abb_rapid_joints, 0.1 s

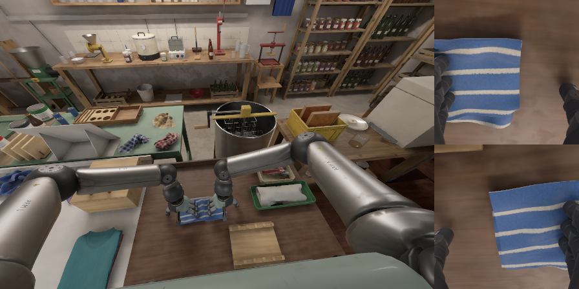R joints 73 18 -113 98 -65 -21 78, 404 -69 19, 0 -2 -100, -1 100 -2, 123, tips 0 -71 144, 23 69 146, 0 69 146, -23 70 147. L joints 68 31 -106 102 -67 -25 69, 404 136 18, 0 1 -100, 0 100 1, 124, tips 0 71 145, 23 -70 147, 0 -70 146, -23 -70 147. Torso joints 851. Base. Camera 134 -8 778, 68 -8 -73, -11 -99 0
T_ROB_R: MoveAbsJ [72.8,18.0,-113.2,98.0,-65.0,-20.6,78.3], vmax, fine, tool0;
T_ROB_R: g_MoveTo 123.1;
T_ROB_R: Set_thumb [0.0,-71.5,144.4];
T_ROB_R: Set_index [23.0,69.0,146.5];
T_ROB_R: Set_middle [0.0,69.3,146.5];
T_ROB_R: Set_ring [-23.0,69.8,146.5];
T_ROB_L: MoveAbsJ [67.6,31.1,-106.2,102.3,-67.0,-24.8,69.1], vmax, fine, tool0;
T_ROB_L: g_MoveTo 123.5;
T_ROB_L: Set_thumb [0.0,71.5,145.1];
T_ROB_L: Set_index [23.0,-69.9,146.8];
T_ROB_L: Set_middle [0.0,-69.7,146.0];
T_ROB_L: Set_ring [-23.0,-69.8,146.7];
Set_torso [851.2];
Set_base [0.0,0.0,0.0];

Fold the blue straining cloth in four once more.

T_ROB_R: MoveAbsJ [72.5,16.5,-113.4,96.7,-65.8,-20.5,79.1], vmax, fine, tool0;
T_ROB_R: Set_index [23.0,70.2,146.2];
T_ROB_R: Set_middle [0.0,69.2,146.6];
T_ROB_R: Set_ring [-23.0,70.2,146.2];
T_ROB_L: MoveAbsJ [67.5,29.7,-106.3,101.4,-67.9,-25.0,70.0], vmax, fine, tool0;
T_ROB_L: g_MoveTo 123.4;
T_ROB_L: Set_thumb [0.0,72.1,145.2];
T_ROB_L: Set_index [23.0,-69.5,147.0];
T_ROB_L: Set_middle [0.0,-69.9,145.9];
T_ROB_L: Set_ring [-23.0,-69.7,146.8];
Set_base [0.2,-0.1,0.0];
